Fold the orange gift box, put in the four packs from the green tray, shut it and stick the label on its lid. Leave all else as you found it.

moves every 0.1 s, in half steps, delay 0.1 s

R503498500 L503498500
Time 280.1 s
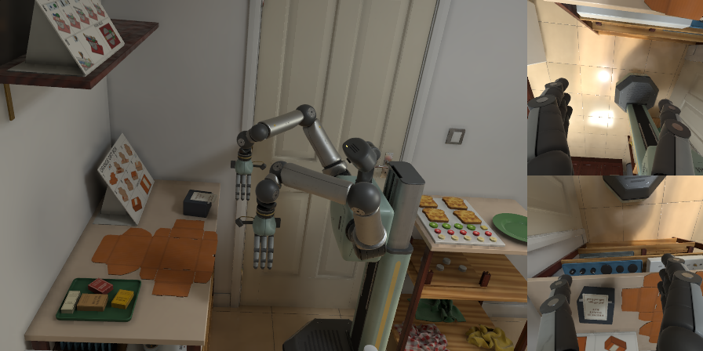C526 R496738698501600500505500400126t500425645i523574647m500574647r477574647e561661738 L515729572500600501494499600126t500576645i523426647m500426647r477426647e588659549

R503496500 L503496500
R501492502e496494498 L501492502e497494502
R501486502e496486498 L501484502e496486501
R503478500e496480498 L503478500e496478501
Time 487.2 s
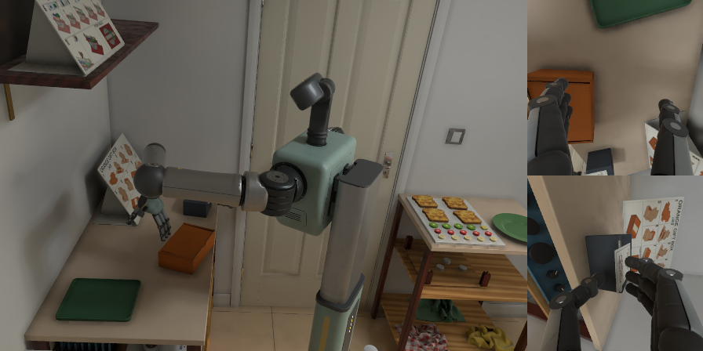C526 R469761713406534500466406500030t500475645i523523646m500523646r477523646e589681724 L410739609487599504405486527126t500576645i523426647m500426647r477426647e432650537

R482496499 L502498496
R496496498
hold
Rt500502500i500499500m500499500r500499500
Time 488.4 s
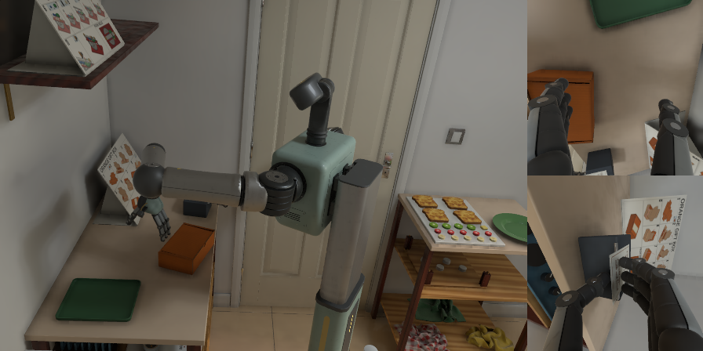C526 R465761713406534500466406500012t500485645i523513647m500515646r477515646e585682724 L409739609487599504405486527126t500576645i523426647m500426647r477426647e432650537

Rt500505500i500495500m500496500r500496500
Rt500505500i500495500m500496500r500496500
Rt500505500i500495500m500496500r500496500
Rt500505500i500495500m500496500r500496500
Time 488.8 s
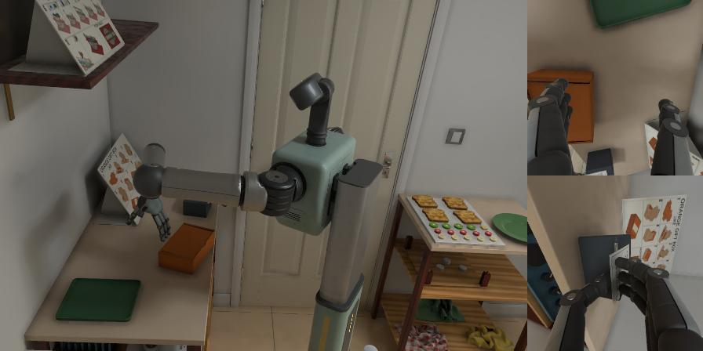C526 R465761713406534500466406500003t500490645i523509647m500511646r477510646e585682724 L409739609487599504405486527126t500576645i523426647m500426647r477426647e432650537

Ri500500499m500496500r500496500
Ri500500499m500496500r500495500
Rt500502499i500497499m500500499r500499500
Rt500506497i500494499m500498499r500498499
Rt500510495i500492498m500497498r500496497
Rt500512494i500492497m500495498r500494497
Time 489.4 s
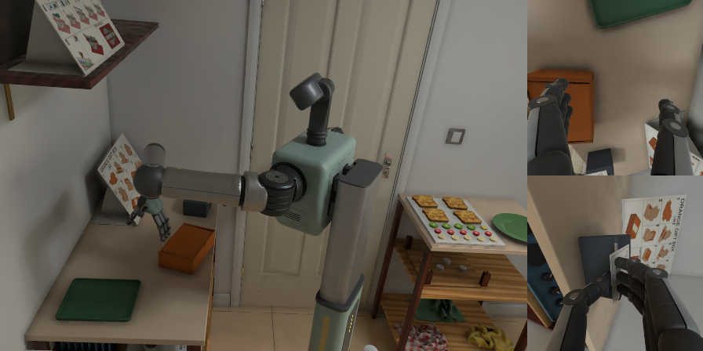C526 R465761713406534500466406500000t500491645i523508647m500509646r477509647e585682724 L409739609487599504405486527126t500576645i523426647m500426647r477426647e432650537

hold
hold
R503482498t500510495
R503460498
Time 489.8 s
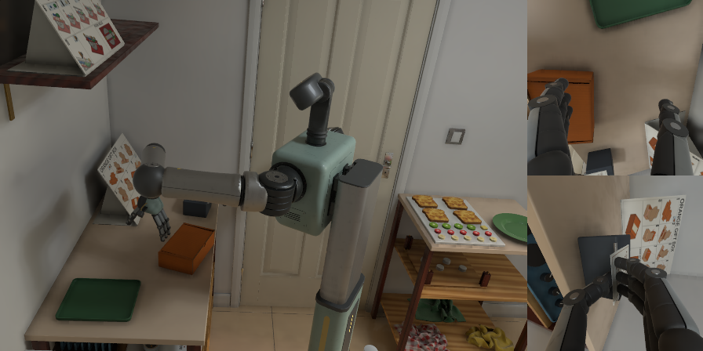C526 R465760713406534500466406500000t500493645i523508647m500508646r477508646e586682724 L409739609487599504405486527126t500576645i523426647m500426647r477426647e432650537

R513432498
R520408493t500507497i500497499m500494498r500498499
R520400470500502500500i500498500
R512412443t500505498i500499500e526466501
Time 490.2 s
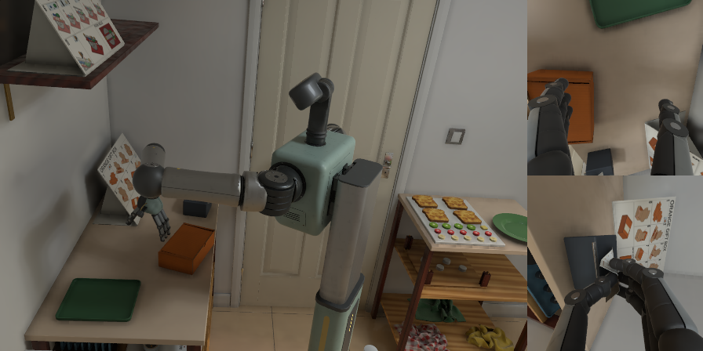C526 R468745712406534501466406500000t500496643i523501645m500509646r477503644e595673725 L410739609487599504405486527126t500576645i523426647m500426647r477426647e432650537

R496444412500504500500t500506497m500492497e492492503
R482480391500506500500r500499500e455526504
R477496377500506500500
R475498375501506502500
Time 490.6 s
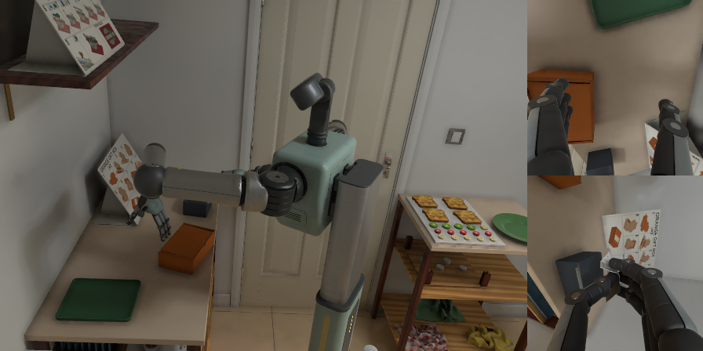C526 R467736693406535504465406502000t500496644i523501645m500509646r477503644e589675725 L409739609487599504405486527126t500576645i523426647m500426647r477426647e432650537

R476498373501508502500t500506498
R478496376498508501500m500491497e403588471
R479496373498506501500e396598453
R478498379501506502500e395610429
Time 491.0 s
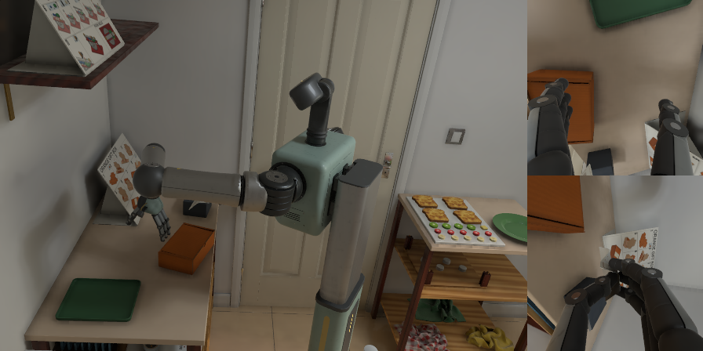C526 R461735666406534508466406504000t500496644i523501645m500509647r477503644e569694719 L409739609487599504405486527126t500576645i523426647m500426647r477426647e432650537

R477498377500508500500i500498499m500490496r500499500e398622402
R479496380500508500500e425630371
R483496395501508502500e463622362
R487498414501506502500e487598371
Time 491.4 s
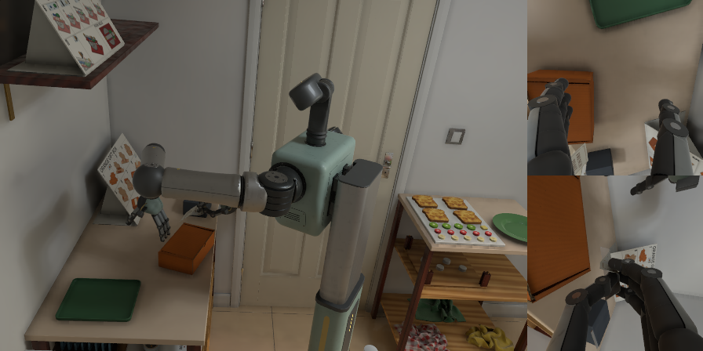C526 R456735640407535512466406505000t500496644i523499644m500509647r477502644e554721694 L409739609487599504405486527126t500576645i523426647m500426647r477426647e432650537

R495498454e498550421 L504498499
R499498486
hold
R502498503500500500500
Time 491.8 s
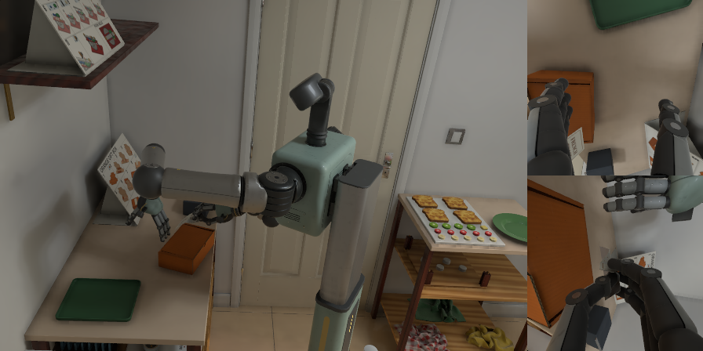C526 R455735631407534514466406505000t500496644i523499644m500509647r477502644e554728684 L409739608487599504405486526126t500576645i523426647m500426647r477426647e432650537

hold
hold
hold
hold
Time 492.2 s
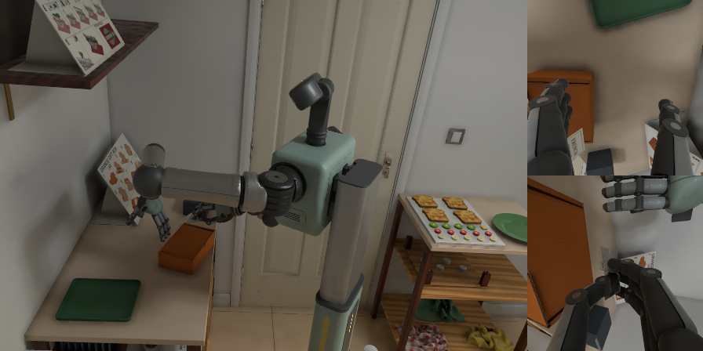C526 R455735632407534514466406506000t500496644i523499644m500509647r477502644e554728684 L409739609487599504405486527126t500576645i523426647m500426647r477426647e432650537

R504498502m500489495
R504498505
hold
hold
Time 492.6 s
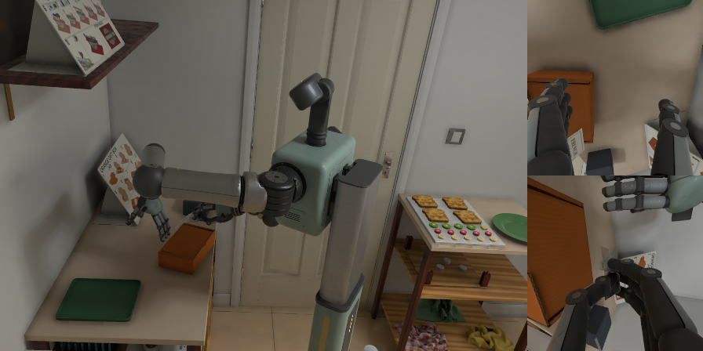C526 R455735632407534514466406505000t500496644i523499644m500509647r477502644e554728684 L409739609487599504405486527126t500576645i523426647m500426647r477426647e432650537

hold
R500526497e521510494
R498552497e532514493
R502562496e526508498
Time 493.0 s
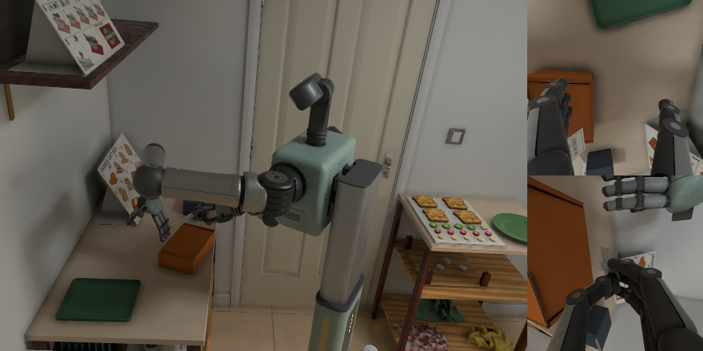C526 R454739632407535515466406506000t500496644i523499644m500509647r477502644e558730683 L409739609487599504405486527126t500576645i523426647m500426647r477426647e432650537

R508556497e516502501
R516552495e516502501
R522544496500500500500e517502499
R520536497e514502499
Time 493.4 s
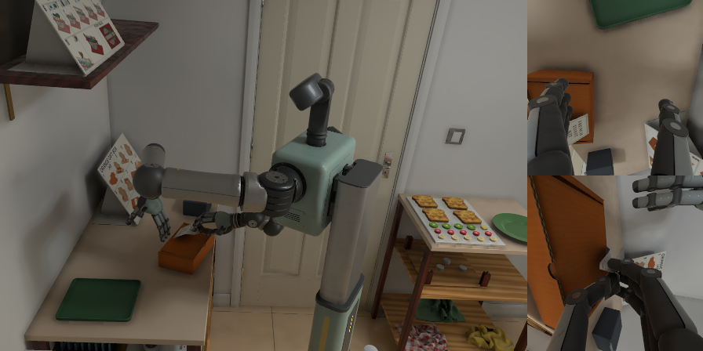C526 R456751631407534515466406506000t500496644i523499644m500509647r477502644e562730683 L409739609487599504405486527126t500576645i523426647m500426647r477426647e432650537

R516530498e510502500
R509516498
R504504499
hold
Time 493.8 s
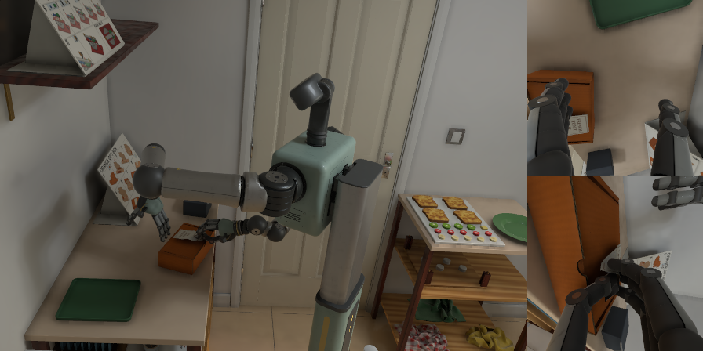C526 R459756631407534515466406506000t500496644i523499644m500509647r477502644e564731683 L409739609487599504405486527126t500576645i523426647m500426647r477426647e432650537

hold
Rt500505498m500488495 L513510543e502484549
L525520586e508470600
L530522605498498501500e517468618
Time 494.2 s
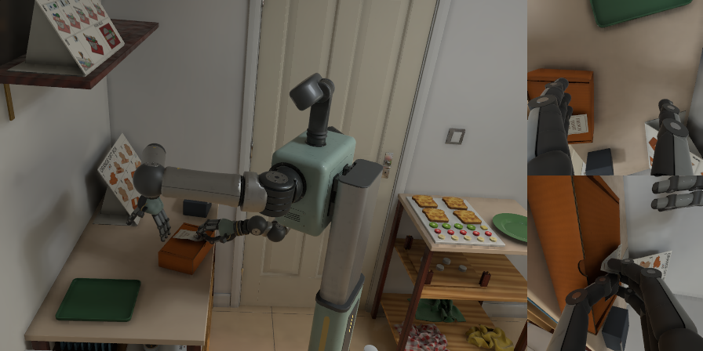C526 R459756630407534515466406505000t500496644i523499644m500509647r477502644e564730683 L411741614487599504405486527126t500576645i523426647m500426647r477426647e433647547

L529524604e523492616
L526534593e524522600
Ri500499500m500487494 L523546576e524536585
L515552546502500499500
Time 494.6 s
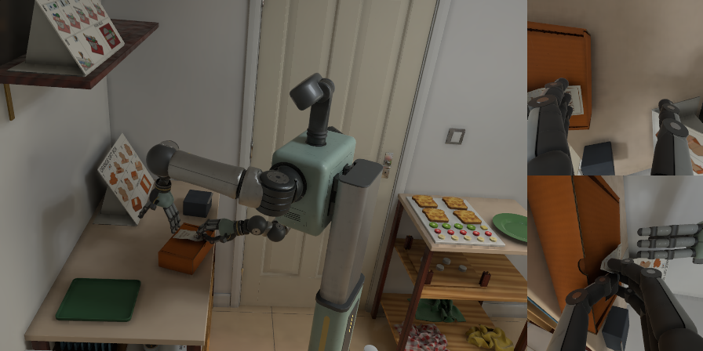C526 R459756631407534515466406506000t500496644i523499644m500509647r477502645e564731683 L416747636486599503404486526126t500576645i523426647m500426647r477426647e438649569

L507550520
L502540503
L502526499
Li500502501
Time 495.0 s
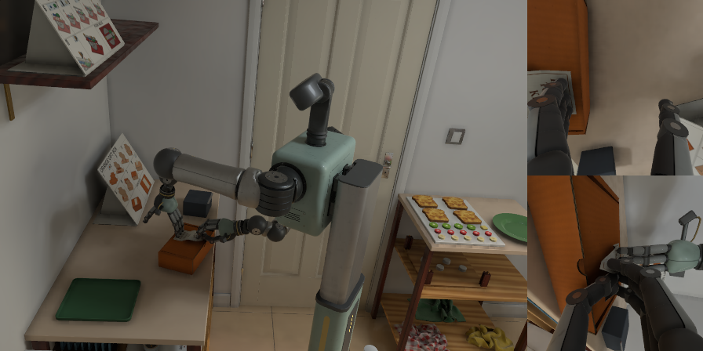C526 R459756631407534515466406506000t500496644i523498644m500509646r477502644e564731683 L417756641488599503404487526126t500576645i523424646m500424646r477425646e439654573

L503514498i500503501
hold
Li500504502m500503502
Rt500508496i500497498m500485493r500498499 L505512496i500504502
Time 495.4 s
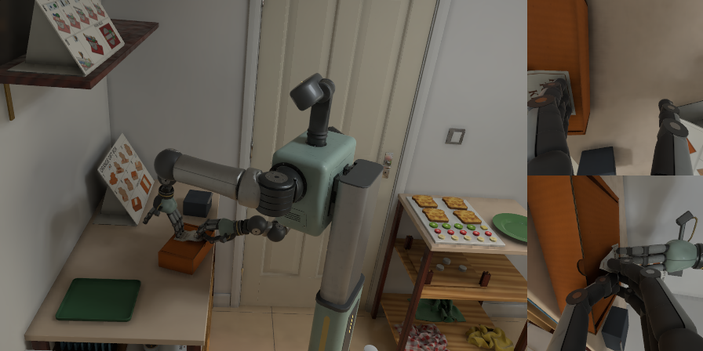C526 R459756631407534515466406506000t500496644i523499644m500509646r477502644e564731683 L417757641490599503404489526126t500576645i523424646m500424646r477425646e439654573

Rt500517491i500493496m500480490r500493497 L517512492i500505502
Rt500516491i500493496m500483492 L530512490m500503501r500501501
R499496498t500505498i500498500m500494498r500499500 L539512488m500502500r500501500
R497492500t500499500i500502501m500501500r500504501 L538512487
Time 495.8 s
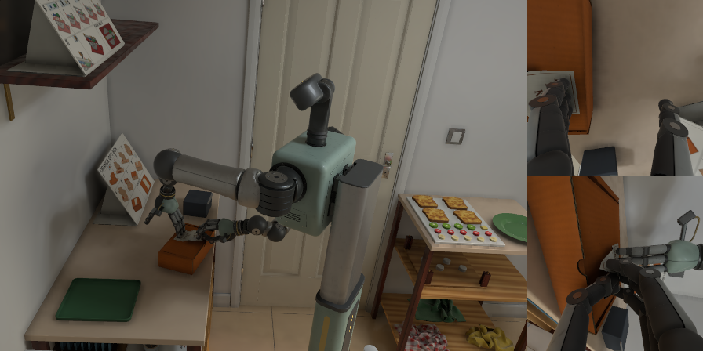C526 R459756631407534515466406506000t500497644i523497643m500509646r477498643e564731683 L420756640490599503404489526126t500576645i523428647m500428648r477426647e439654572

R494488502t500498500i500503501 L524512489
R493488500t500498500i500504501r500505501 Li500499500m500498499r500499500
R496492501t500498501i500503501m500501500 L508514494i500498499r500497499
Rt500496501i500504501m500503500r500504501 Lm500497499r500496499
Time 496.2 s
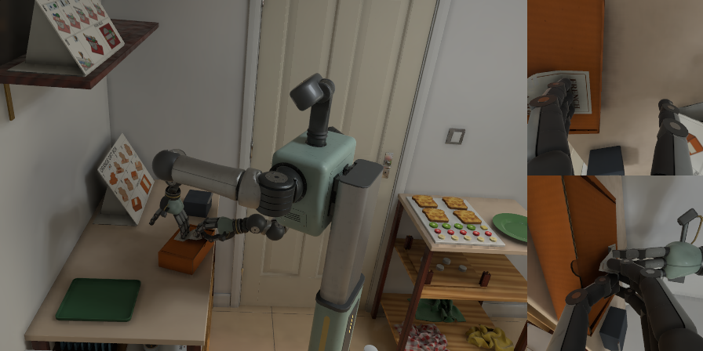C526 R457754631407534515466406506000t500495644i523499644m500511647r477503644e563731683 L423756639489599503404489525126t500576645i523429648m500429647r477429647e438654571

Rt500489501i500510501m500507500r500508501 Li500497499m500496499
Rt500484500i500514502m500509500r500512502 Lr500495498
Rt500480499i500517501m500511500r500514501 Li500498500m500497499
Rt500478498i500516501m500511500r500515501
